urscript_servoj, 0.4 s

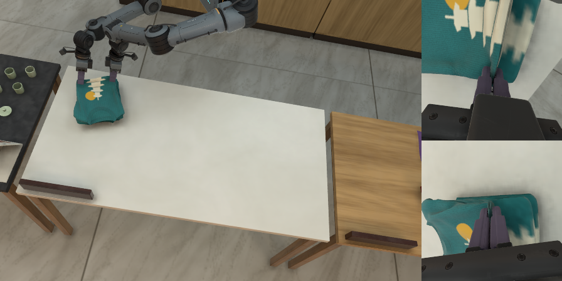R joints 33 -8 -2 52 -24 -62 -134, 666 -65 110, 34 31 -89, -24 -88 -40, 6. L joints 75 -6 -114 63 -64 -22 144, 523 -24 111, 30 11 -95, -26 -95 -20, 7. Torso joints 651. Base. Camera 757 1105 1555, -31 -38 -87, -88 46 12
servoj([0.5780, -0.1324, -0.0292, 0.9104, -0.4163, -1.0741, -2.3346]) # right
rq_move(239) # right
servoj([1.3110, -0.0999, -1.9958, 1.0975, -1.1123, -0.3844, 2.5205]) # left
rq_move(236) # left
set_torso([0.651])
set_base([0.000, 0.000, 0.0000])

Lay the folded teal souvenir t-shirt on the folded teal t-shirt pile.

servoj([0.5593, -0.1153, 0.0462, 0.8908, -0.4814, -1.0153, -2.3517]) # right
rq_move(244) # right
servoj([1.2685, -0.1833, -2.0208, 0.9922, -1.1100, -0.4035, 2.5045]) # left
rq_move(244) # left
set_base([0.000, 0.000, -0.0005])
